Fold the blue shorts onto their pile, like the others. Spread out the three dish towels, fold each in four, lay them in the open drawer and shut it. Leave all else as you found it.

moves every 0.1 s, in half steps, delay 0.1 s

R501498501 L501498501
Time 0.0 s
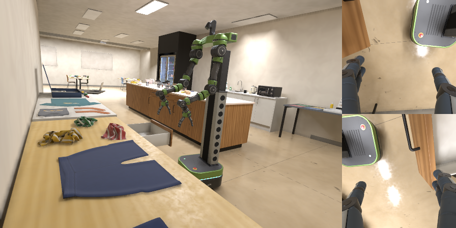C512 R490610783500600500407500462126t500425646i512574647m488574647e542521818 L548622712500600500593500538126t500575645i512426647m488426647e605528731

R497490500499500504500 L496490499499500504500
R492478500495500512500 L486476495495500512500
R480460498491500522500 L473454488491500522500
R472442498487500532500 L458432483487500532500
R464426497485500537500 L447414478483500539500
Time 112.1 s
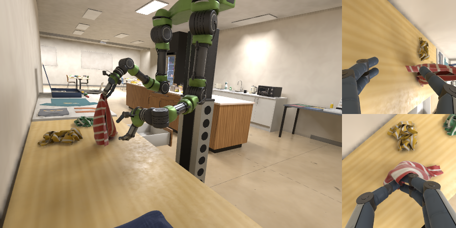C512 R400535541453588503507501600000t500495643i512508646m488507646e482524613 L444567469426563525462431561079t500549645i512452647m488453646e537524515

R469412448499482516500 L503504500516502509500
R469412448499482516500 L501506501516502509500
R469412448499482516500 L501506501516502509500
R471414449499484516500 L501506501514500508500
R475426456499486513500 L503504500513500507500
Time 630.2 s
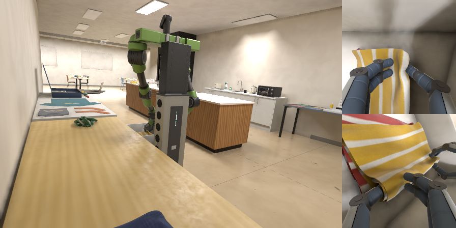C512 R472657716438568539484440578021t500480645i512518647m488519646e553554662 L445657754451587499574542553025t500522646i512480647m488480647e445546680

R505500483484490482500t500495500i500505500m500505500 L500486497t500506500i500494500m500493500
R505500480481488480500i500504500m500504500 L499484499t500503500i500496500m500496500
R506500481481488480500t500496500i500504500m500504500 L499480499t500506500i500494500m500494500
R506496481482488478500t500497500m500503500 L497478497501500499500t500504500i500496500m500496500
R509484481485490475500i500502500 L493464496504500496500t500504500i500496500m500496500
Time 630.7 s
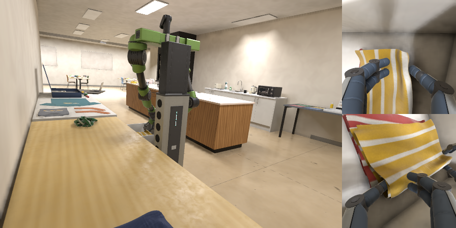C512 R474657713444579527472452583034t500474646i512525646m488525646e551556664 L445654754451587499574542553040t500529645i512472647m488472647e444549675

R511474483487492472500i500502500m500502500 L487452493505500491500
R511464483492492471500t500499500 L483440492507502490500
R509462484493492472500 L483438492508502488500
R507472487495494479500 L487452493
R504484493
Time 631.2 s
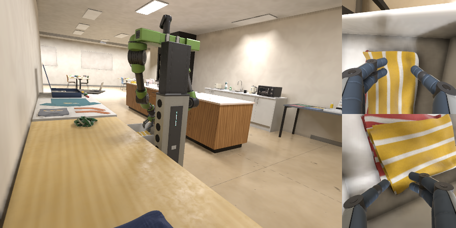C512 R476653709457588518460464584038t500472646i512527647m488527647e552556667 L443646753456590502576536554045t500532645i512469647m488470647e441555664

hold
hold
hold
hold
R500488500 L496478496503498500500t500502500i500498500m500498500
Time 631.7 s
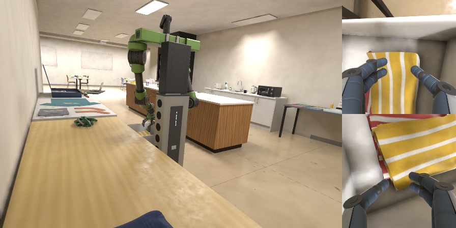C512 R476651709461591516457467584038t500472646i512527647m488527647e552556668 L442643753458591503577534554045t500532645i512469647m488469647e439557661

R499476501501500499500t500499500i500501500m500501500 L488454492503496500500t500504500i500496500m500496500
R497460506503500497500 L480420490507492501500m500496500
R497450506504500496500t500498500i500502500m500501500 L474394484510490501500t500504500i500496500m500496500
R495448509504500496500t500499500i500501500m500501500 L468376482511486502500t500504500i500496500m500496500
R496450510504500496500t500499500i500502500m500502500 L459372476511486502500t500504500i500496500m500496500
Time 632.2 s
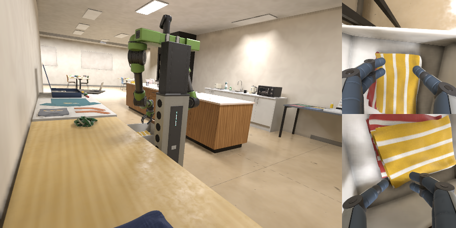C512 R476644710463591517457467584041t500470646i512528647m488528647e554556668 L439628751457590506574531559055t500537645i512464647m488465647e438560653

R495454512507500498500t500499500i500501500 L446380467510486504500t500504500i500495500m500495500
R494456516510502498500t500498500i500502500 L433390455510486504500t500504500
R494458519513502501500i500501500m500501500 L421398447512486505500t500505500i500495500m500495500
R491458522516504504500i500501500m500501500 L415404441510486507500
R491460522517504505500t500499500i500501500m500501500 L410412439512484508500t500505500i500495500m500495500
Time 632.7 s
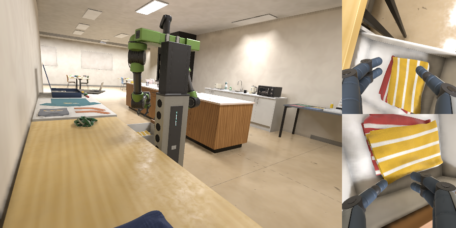C512 R475636713464591522457463582044t500469646i512530647m488530647e555555668 L428608745455589508569528567066t500543645i512459647m488459647e435562644

R490460523520504505500t500499500i500502500m500502500 L405420435512484508500m500496500
R490460523520504505500t500499500 L399434432510484509500t500505500i500495500m500494500
R490460523520504505500t500498500m500502500 L395448431510486509500i500496500m500496500
R491460522519504506500i500501500 L391460427509486511500t500505500i500494500m500495500
R491462522519502506500i500501500 L389468426509486511500i500496500
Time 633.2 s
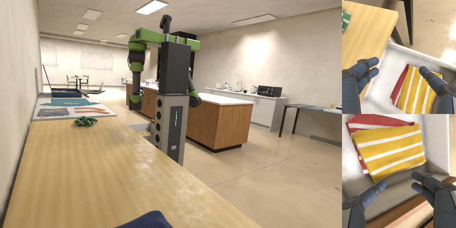C512 R473628719462585535461450577048t500467646i512532647m488532647e559554668 L406594731450586511559525576080t500549645i512452647m488452647e433564629

R491462522517502505500t500499500i500501500m500501500 L388472424509486511500t500505500i500495500m500495500
R490462523519502503500t500499500i500502500m500502500 L388474424509486511500t500504500i500496500m500496500
R490462523519502503500t500499500 L386476423508486512500t500505500i500495500m500494500
R491464522520502505500t500498500i500502500 L388476421508486512500t500504500i500496500
R491464522520502505500m500501500 L389480420508486515500t500505500i500495500m500495500
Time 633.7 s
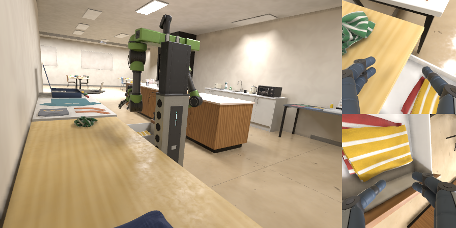C512 R471620724460579546463440571051t500465646i512534647m488534647e561553669 L383588717443582511550524583094t500556646i512445647m488445647e436564619

R492464520519502506500t500498500m500502500 L392484417508486515500t500504500i500496500m500496500
R490462520519502506500i500501500 L396490413508486515500t500505500i500495500m500495500
R491464519517502505500m500501500 L401494415506486514500
R492472514513502504500 L429498435503490511500
L459500462
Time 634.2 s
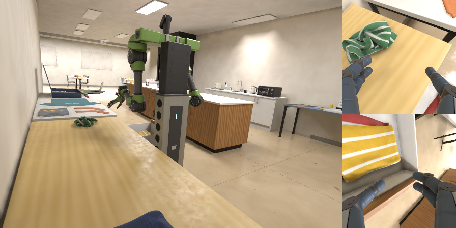C512 R469614728458572555466431564054t500464645i512535647m488535647e563552670 L364586702436576510541524588105t500562646i512440647m488439647e441563615

hold
hold
L501498499500498500500
R501500499 L501498499
hold
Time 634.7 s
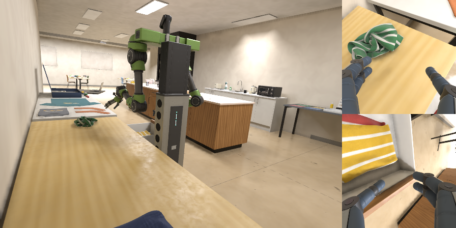C512 R469612728458571557467430563054t500464645i512535646m488535647e564552671 L361586699434575508539524589106t500562646i512439647m488439647e442563614

R500498500503500500500t500499500i500501500m500501500 L494500495t500503500i500497500m500497500
R497488506507500501500 L469500472502496504500
R495478512511500502500t500499500i500502500 L440500445502492510500t500504500i500495500m500496500
R494468516516500504500t500499500m500501500 L414500422503488514500t500503500m500497500
R492466517517502505500t500499500m500501500 L406500414504486517500t500504500i500496500m500496500
